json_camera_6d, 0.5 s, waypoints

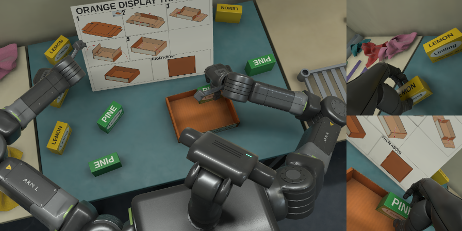R 125 -88 1217, -1 39 92, -30 -88 37, 32, tips 15 14 125, 15 79 125, 6 43 73, -10 40 65, -22 39 58. L -381 -90 1216, -1 37 93, 95 29 -11, 29, tips 15 -25 124, 23 -69 125, 6 -69 125, -10 -41 57, -21 -40 52. Base. Camera 1939, 1 -37 -93
{"right": {"position": [0.125, -0.088, 1.217], "rotation": [-0.954, 0.273, -0.126, -0.301, -0.880, 0.367], "gripper": 0.032, "thumb": [0.015, 0.014, 0.125], "index": [0.015, 0.079, 0.125], "middle": [0.006, 0.043, 0.073], "ring": [-0.010, 0.040, 0.065], "little": [-0.022, 0.039, 0.058]}, "left": {"position": [-0.381, -0.090, 1.216], "rotation": [0.314, -0.881, 0.354, 0.949, 0.294, -0.110], "gripper": 0.029, "thumb": [0.015, -0.025, 0.124], "index": [0.023, -0.069, 0.125], "middle": [0.006, -0.069, 0.125], "ring": [-0.010, -0.041, 0.057], "little": [-0.021, -0.040, 0.052]}, "base": [0.000, 0.000, 0.000]}

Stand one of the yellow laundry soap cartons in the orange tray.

{"right": {"position": [0.125, -0.093, 1.207], "rotation": [-0.954, 0.273, -0.126, -0.301, -0.880, 0.367], "gripper": 0.032, "thumb": [0.015, 0.014, 0.125], "index": [0.015, 0.080, 0.125], "middle": [0.006, 0.043, 0.074], "ring": [-0.010, 0.041, 0.066], "little": [-0.021, 0.039, 0.059]}, "left": {"position": [-0.373, -0.103, 1.173], "rotation": [0.330, -0.878, 0.346, 0.944, 0.309, -0.116], "gripper": 0.015, "thumb": [0.016, -0.041, 0.120], "index": [0.023, -0.061, 0.123], "middle": [0.005, -0.062, 0.123], "ring": [-0.010, -0.043, 0.056], "little": [-0.022, -0.042, 0.050]}, "base": [0.000, 0.000, 0.000]}
